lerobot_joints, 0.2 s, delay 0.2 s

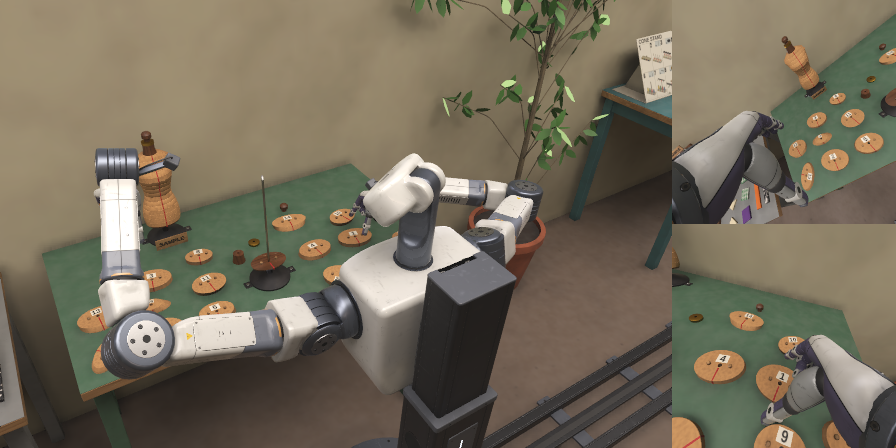R joints 72 65 -74 121 55 -58 80, 547 -197 869, 8 41 -91, 99 -16 1, 61, tips 15 -7 125, 15 96 127, 6 43 74, -10 40 66, -21 39 60. L joints 10 109 28 97 106 -87 16, 428 462 1175, 0 0 -100, -100 0 0, 96, tips 15 12 123, 21 -106 124, 4 -106 125, -13 -107 122, -28 -104 102. Torso joints 569. Base. Camera -626 592 1889, 69 -42 -59, -51 -86 1
{"right_j1.pos": 71.5, "right_j2.pos": 64.7, "right_j3.pos": -74.0, "right_j4.pos": 120.8, "right_j5.pos": 54.7, "right_j6.pos": -58.0, "right_j7.pos": 79.6, "right_grip.pos": 64, "right_thumb_x.pos": 15.3, "right_thumb_y.pos": -6.8, "right_thumb_z.pos": 124.7, "right_index_x.pos": 14.8, "right_index_y.pos": 95.7, "right_index_z.pos": 126.6, "right_middle_x.pos": 6.0, "right_middle_y.pos": 43.5, "right_middle_z.pos": 74.2, "right_ring_x.pos": -10.1, "right_ring_y.pos": 40.0, "right_ring_z.pos": 65.7, "right_little_x.pos": -21.5, "right_little_y.pos": 38.6, "right_little_z.pos": 59.9, "left_j1.pos": 9.6, "left_j2.pos": 108.7, "left_j3.pos": 28.2, "left_j4.pos": 97.1, "left_j5.pos": 106.4, "left_j6.pos": -87.5, "left_j7.pos": 15.5, "left_grip.pos": 100, "left_thumb_x.pos": 15.0, "left_thumb_y.pos": 12.0, "left_thumb_z.pos": 123.1, "left_index_x.pos": 21.1, "left_index_y.pos": -105.6, "left_index_z.pos": 124.2, "left_middle_x.pos": 4.0, "left_middle_y.pos": -106.2, "left_middle_z.pos": 125.3, "left_ring_x.pos": -12.6, "left_ring_y.pos": -106.9, "left_ring_z.pos": 121.5, "left_little_x.pos": -28.2, "left_little_y.pos": -104.4, "left_little_z.pos": 102.2, "t1.pos": 568.6, "forward.pos": 0.0, "left.pos": 0.0, "turn_left.pos": 0.0}

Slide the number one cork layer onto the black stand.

{"right_j1.pos": 70.6, "right_j2.pos": 62.9, "right_j3.pos": -77.5, "right_j4.pos": 116.9, "right_j5.pos": 49.7, "right_j6.pos": -54.6, "right_j7.pos": 82.6, "right_grip.pos": 64, "right_thumb_x.pos": 15.3, "right_thumb_y.pos": -6.9, "right_thumb_z.pos": 124.7, "right_index_x.pos": 14.6, "right_index_y.pos": 99.9, "right_index_z.pos": 124.9, "right_middle_x.pos": 5.9, "right_middle_y.pos": 43.3, "right_middle_z.pos": 74.4, "right_ring_x.pos": -10.1, "right_ring_y.pos": 40.1, "right_ring_z.pos": 65.6, "right_little_x.pos": -20.8, "right_little_y.pos": 38.8, "right_little_z.pos": 60.0, "left_j1.pos": 9.5, "left_j2.pos": 108.9, "left_j3.pos": 28.3, "left_j4.pos": 96.9, "left_j5.pos": 106.5, "left_j6.pos": -87.5, "left_j7.pos": 15.4, "left_grip.pos": 100, "left_thumb_x.pos": 15.0, "left_thumb_y.pos": 12.0, "left_thumb_z.pos": 123.1, "left_index_x.pos": 21.1, "left_index_y.pos": -105.6, "left_index_z.pos": 124.2, "left_middle_x.pos": 4.0, "left_middle_y.pos": -106.2, "left_middle_z.pos": 125.3, "left_ring_x.pos": -12.6, "left_ring_y.pos": -106.9, "left_ring_z.pos": 121.5, "left_little_x.pos": -28.2, "left_little_y.pos": -104.4, "left_little_z.pos": 102.2, "t1.pos": 567.4, "forward.pos": 0.0, "left.pos": -0.1, "turn_left.pos": 0.0}
